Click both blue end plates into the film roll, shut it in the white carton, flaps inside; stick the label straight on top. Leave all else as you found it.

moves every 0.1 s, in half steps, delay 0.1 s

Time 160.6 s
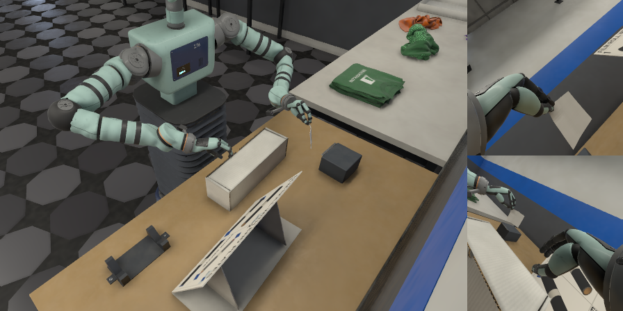C544 R490675437556582511582446480026t513520605i518559605m503559605e378626428 L560670474543541420486591540000t510467604i517464603m503460605e554663591

L415498484498522493500
L415502484498520493500
L414504486496520492500e493516477
L414508486496520492500e492514472
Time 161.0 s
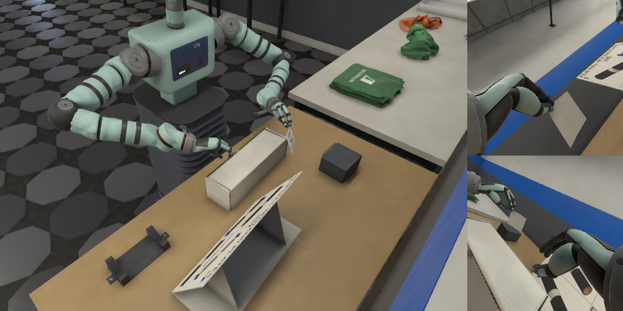C544 R490675437556582511582446480026t513520605i518559605m503559605e378626428 L541671470532538413498592539000t510467604i516463604m503460605e552667586

L417512485498520493500i500508496e488518471
L417512485498520493500e487518469
L419512485497518495500e487516469
L435508488497516495500
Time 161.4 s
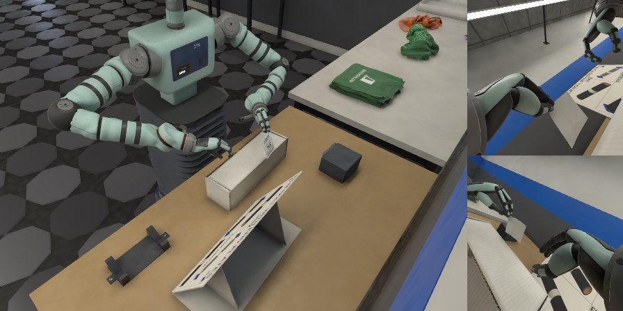C544 R490675437556582511582446480026t513520605i518559605m503559605e378626428 L522674466522534409508593537000t510466604i517463604m503460605e549672580

L450506491499512496500
L473502498
L493498502500502500500
hold
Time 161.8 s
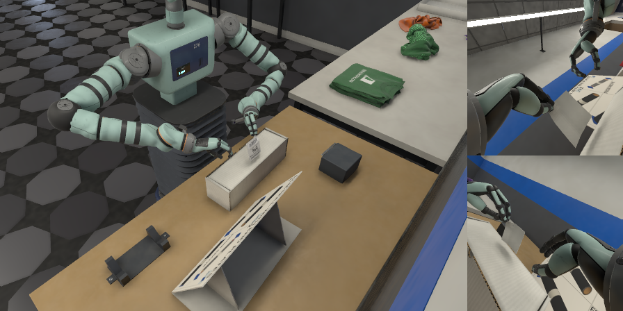C544 R490675437557582511582446480026t513520605i518559605m503559605e378626428 L515675464518534408511593536000t510466604i517463604m503460605e548673577

hold
hold
hold
hold
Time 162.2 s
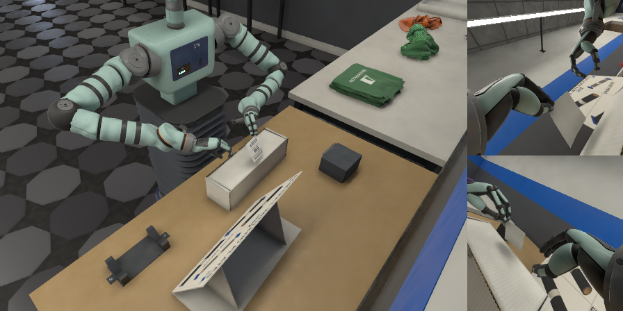C544 R490675437556582511582446480026t513520605i518559605m503559605e378626428 L515675464517534407511593536000t510466604i517463604m503460605e548673577

hold
L504518501502510492500
L504536501507520483500
L500532506507516483500
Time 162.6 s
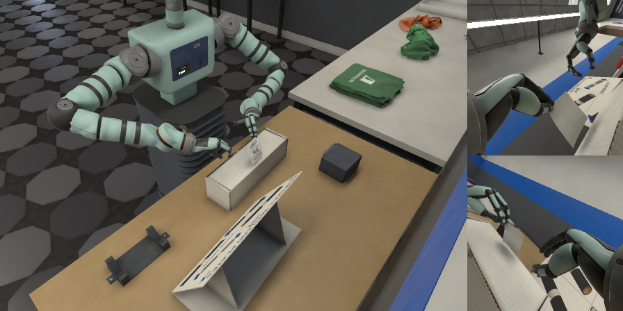C544 R490675437557582511582446480026t513520605i518559605m503559605e378626428 L515679464513535407520591537000t510466604i517463604m503460605e550671577

L493522510506508487500
L488516511505504489500t504489496i500506497m501503498
L486514512506502487500
L486512512507504485500e509488497
